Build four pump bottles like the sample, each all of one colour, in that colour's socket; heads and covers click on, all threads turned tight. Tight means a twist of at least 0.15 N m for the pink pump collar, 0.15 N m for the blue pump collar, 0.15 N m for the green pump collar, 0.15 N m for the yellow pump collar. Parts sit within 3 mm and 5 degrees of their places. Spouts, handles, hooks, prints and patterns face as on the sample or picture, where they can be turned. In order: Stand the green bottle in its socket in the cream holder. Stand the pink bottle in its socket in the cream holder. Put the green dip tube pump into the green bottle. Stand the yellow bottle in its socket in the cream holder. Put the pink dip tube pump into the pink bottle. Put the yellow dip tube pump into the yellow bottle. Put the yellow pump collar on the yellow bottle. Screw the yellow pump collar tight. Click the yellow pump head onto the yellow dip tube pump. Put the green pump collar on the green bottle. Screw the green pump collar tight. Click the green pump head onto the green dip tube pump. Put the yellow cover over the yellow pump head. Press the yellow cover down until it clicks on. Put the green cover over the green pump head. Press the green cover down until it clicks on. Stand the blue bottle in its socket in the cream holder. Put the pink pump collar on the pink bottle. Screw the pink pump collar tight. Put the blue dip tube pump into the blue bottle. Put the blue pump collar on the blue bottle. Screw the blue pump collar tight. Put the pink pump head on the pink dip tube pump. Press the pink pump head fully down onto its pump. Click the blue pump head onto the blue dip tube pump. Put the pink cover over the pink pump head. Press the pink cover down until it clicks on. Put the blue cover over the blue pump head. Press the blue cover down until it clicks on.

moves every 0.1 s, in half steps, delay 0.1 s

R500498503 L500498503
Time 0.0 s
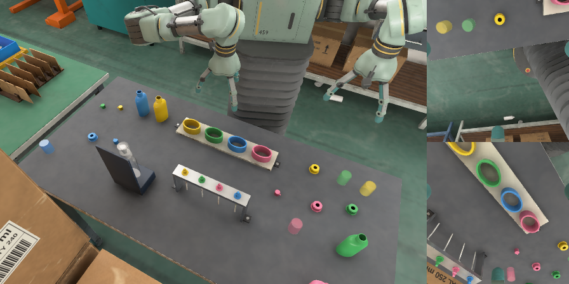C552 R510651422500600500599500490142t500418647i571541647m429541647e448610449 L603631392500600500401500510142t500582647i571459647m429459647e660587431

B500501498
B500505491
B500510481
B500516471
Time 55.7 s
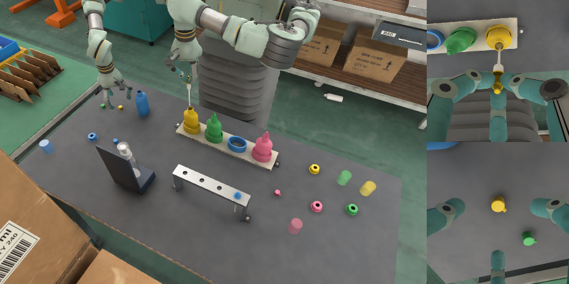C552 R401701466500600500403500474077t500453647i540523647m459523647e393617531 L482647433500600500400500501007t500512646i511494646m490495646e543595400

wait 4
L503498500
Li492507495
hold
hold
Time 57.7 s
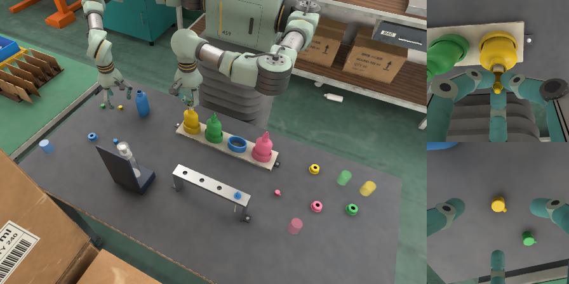C552 R401701466500600500403500474077t500453647i540523647m459523647e393617531 L482676434501600500400501501007t500512646i511495646m490495646e542614398

L503520502
hold
hold
L503500500
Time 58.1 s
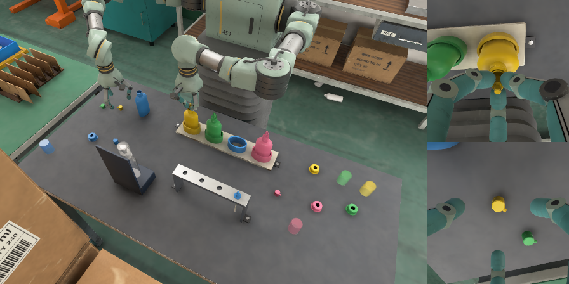C552 R401701466500600500403500474077t500453647i540523647m459523647e393617531 L482679434500600500400500501007t500512646i511495646m490495645e542617398

hold
Lt500495498i493505497m506503497
Lt500498499i498502499m502501499
L503502500t500501500i501500500m499500500
L503500500t500502500i502499500m498499500
Lt500503500i503498500m497498500
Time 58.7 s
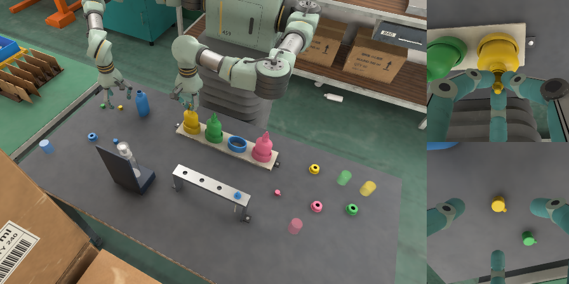C552 R401701466500600500403500474077t500453647i540523647m459523647e393617531 L482679434500600500400500501010t500513646i512494646m489495646e542617398

L504494501t500504500i504498500m497498500
L504490501t500512500i510494500m489493500
L503478502t500520501i517490501m482489501e500494500
L504468501t500525501i522487501m477486501e500490500
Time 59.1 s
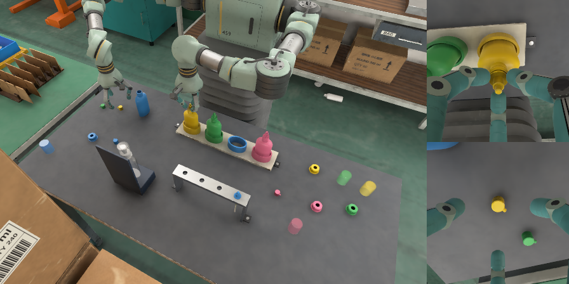C552 R401701466500600500403500474077t500453647i540523647m459523647e393617531 L482679434500600500400500501027t500522646i519490646m482490646e542617398

L511456495t500526500i524485500m476486500
L522450486t500518500i517489500m482489500
L550456469
L578466450t500504500
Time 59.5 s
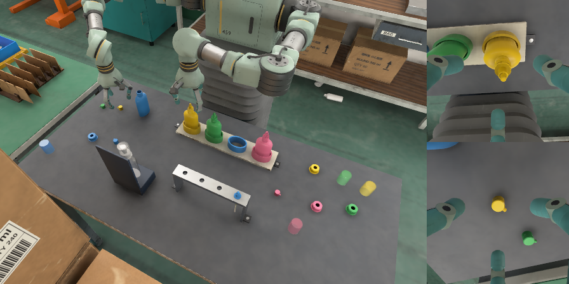C552 R401701466500600500403500474077t500453647i540523647m459523647e393616531 L484672433500600500400500501085t500551647i544475647m456475647e543614397

L606478429
L626486416
L635492410
L636498411
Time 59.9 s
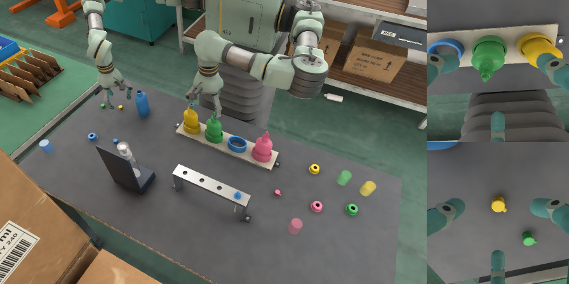C552 R401701466500600500403500474077t500453647i540523647m459523647e393616531 L501668420500600500400500501091t500553647i546473647m454473647e562610391

L637500417
L641500422
L646500428
L651502434
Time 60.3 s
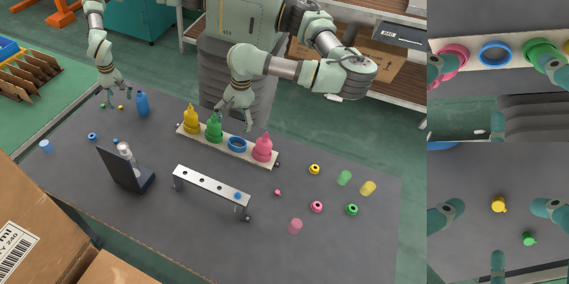C552 R401701466500600500403500474077t500453647i540523647m459523647e393616532 L525669405500600500400500501091t500553647i546473647m454473647e590609389

L654502444
L657500451
L658500459
L660502468
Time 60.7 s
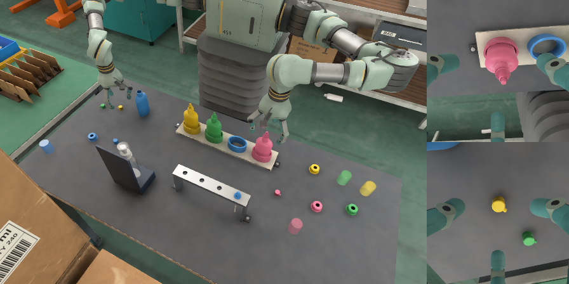C552 R401701466500600500403500474077t500453647i540523647m459523647e393616532 L551669395500600500400500501091t500553647i546473647m454473647e619609397

L660510473
L657522478
L646542480
L631564484
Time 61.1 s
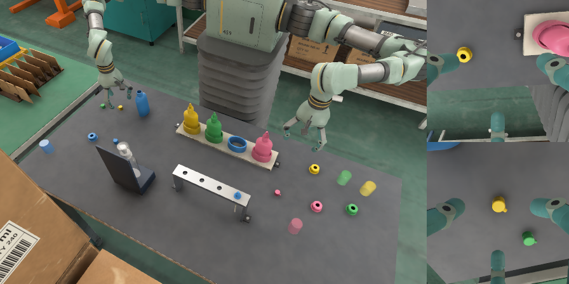C552 R402701466500600500403500474077t500453647i540523647m459523647e393616531 L579672390500600500400500501091t500553647i546473647m454473647e643612412

L604590486
L579606490
L551606495
L528592498
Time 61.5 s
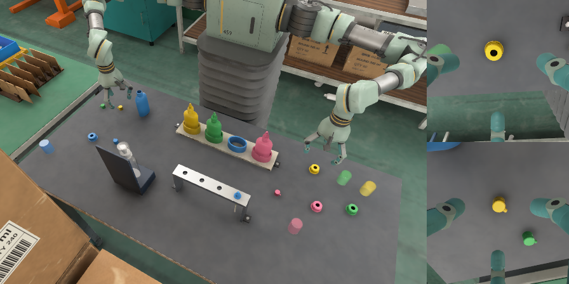C552 R402701466500600500403500474077t500453647i540523647m459523647e393616531 L596688387500600501400500501091t500553647i546473647m454473647e654618424

L514568501
R500498503 L504544501
L502522501
hold
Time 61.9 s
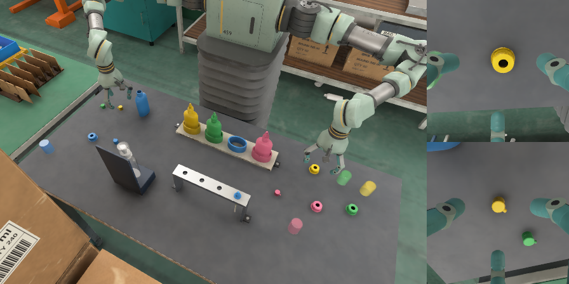C552 R402701466500600500403500474077t500453647i540523647m459523647e393616531 L599700386500600500400500501091t500553647i546473647m454473647e655621425

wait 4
L499496502
L498496503
hold
hold
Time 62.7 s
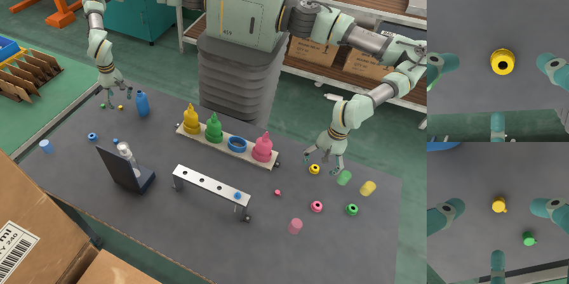C552 R402701466500600500403500474077t500453647i540523647m459523647e393616531 L599700387500600500400500501091t500553647i546473647m454473647e655621425

hold
L498510503t500496500i497502500m503502500
L496524502t500489500i490506500m510506500
L493542503t500489500i490506500m510506500
L493548503t500488500i490506500m510506500
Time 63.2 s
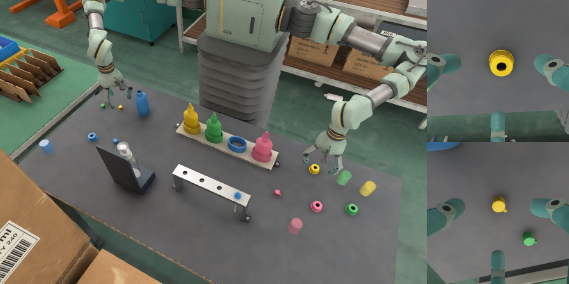C552 R402701466500600500403500474077t500453647i540523647m459523647e393616531 L598702387500600500400500501082t500549647i542475647m457475647e654622424

L493544503t500488500i489506500m510506500
L495534504t500487500i489506500m511506500
L498520503t500487500i489506500m511506500
L500510503t500488500i489506500m511506500
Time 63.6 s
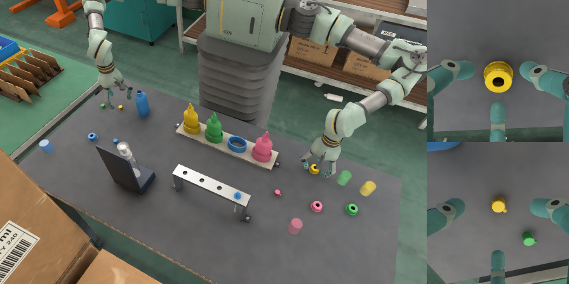C552 R402701466500600500403500474077t500453647i540523647m459523647e393616531 L597710387500600500400500501052t500533647i529483647m470483647e652624422

Lt500494500i495503500m505503500
L500502503t500496500i495503500m505503500
L500498503t500496498i496503498m504503498
L500494503t500492497i490506496m510506496
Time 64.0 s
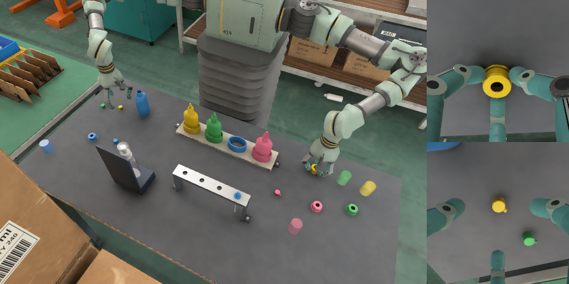C552 R402701466500600500403500474077t500453647i540523647m459523647e393616531 L597712387500600500400500501029t500522647i520488647m480488647e652624421

L502484501500498500500t500492497
L500468500500494500500t500494498i493505497m507504498
L499442502500484500500i494504497m505503498
L495412504500470500500t500496498i495503498m504502498
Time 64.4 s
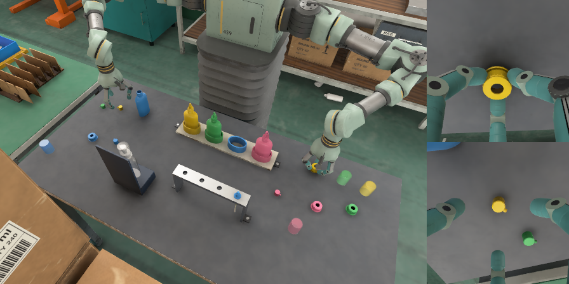C552 R402701466500600500403500474077t500453647i540523647m459523647e393616531 L597709387500600500400500499026t500520646i518489646m481489646e653623422

L485382507500452500500t500497499i497503499m503502499
L476362512500438500500
L457358518500428500500
L440364525500422500500
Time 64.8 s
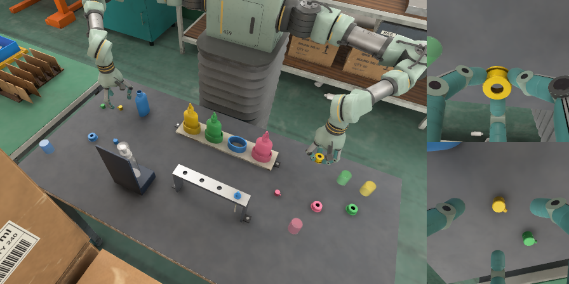C552 R402701466500600500403500474077t500453647i540523647m459523647e393616531 L595692388500600500403500476027t500520646i519489647m481489646e654620424

L419384533500418500500i497502499m503501499e456464451
L403408541500416500500t500497499m502501499e440460437
L389436548501414498500t500498499i498501499m501501499
L378458552501410498500
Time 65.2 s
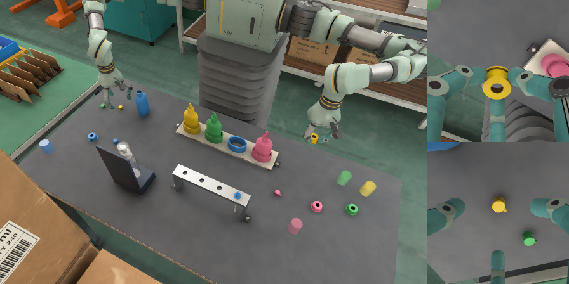C552 R402701466500600500403500474077t500453647i540523647m459523647e393617531 L582671392500600499425499434027t500520647i519489647m481489646e648615417

L368476555500404500500t500499500i499501499m501501500
L362488558502400501500t500497499i496503498m503502499
L358492560500396503500t500494498i494505497m506503497
L355494560500394503500t500495498i495504498m506503498e337528421
